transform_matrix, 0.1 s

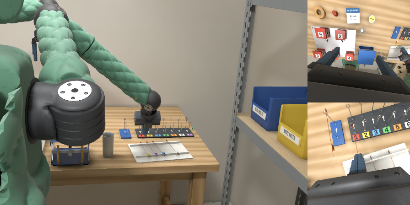R 793 -435 67, 49 6 -87, 13 -99 1, 0. L 811 -16 380, 0 0 -100, 0 -100 0, 110. Camera -747 -374 711, 95 -6 -31, -4 -100 5
right matrix: 0.860 0.131 0.493 0.793 0.117 -0.991 0.060 -0.435 0.496 0.006 -0.868 0.067; gripper: 0.000
left matrix: 1.000 0.000 -0.002 0.811 0.000 -1.000 0.001 -0.016 -0.002 -0.001 -1.000 0.380; gripper: 0.110

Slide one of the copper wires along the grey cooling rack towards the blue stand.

right matrix: 0.860 0.131 0.494 0.808 0.116 -0.991 0.061 -0.433 0.497 0.005 -0.868 0.066
left matrix: 1.000 0.000 -0.001 0.811 0.000 -1.000 0.001 -0.016 -0.001 -0.001 -1.000 0.380
